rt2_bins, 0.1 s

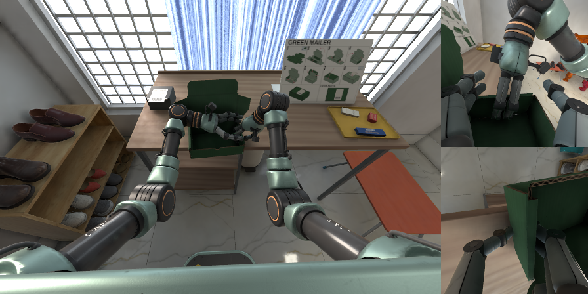R 590 -105 800, 15 36 -92, -3 93 36, 4, tips 0 -9 143, 12 11 145, -12 14 146. L 572 -90 887, -12 -98 -17, -99 10 9, 98, tips 0 58 146, 12 -57 146, -12 -57 147. Base. Head -2 52. Camera 128 -2 1340, 61 -2 -79, -3 -100 0

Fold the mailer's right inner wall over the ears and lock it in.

0 128 128 128 128 128 128 255 128 127 128 128 128 128 128 128 128 128 128 126 128 128 131 57 128 128 128 128 128 128 128 128 128 128 128 128 128 128
